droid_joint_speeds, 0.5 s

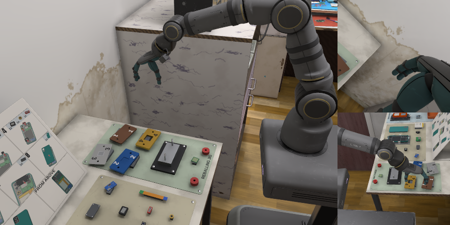R joints 6 18 -4 92 1 33 1, 577 -75 171, 0 0 -100, 98 -19 0, 72, tips 13 -3 104, 18 81 105, 3 82 105. Torso joints 496. Base. Camera 309 728 660, 19 -78 -60, -98 -21 -4

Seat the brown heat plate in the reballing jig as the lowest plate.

[-0.48, 0.59, -0.22, -0.48, -0.27, -0.02, 0.73, 0.11, 0.000, 0.000, 0.000, 0.000, 0.000, 0.000, 0.000, 0.000, 0.000, 0.000, 0.000, 0.000, 0.000]
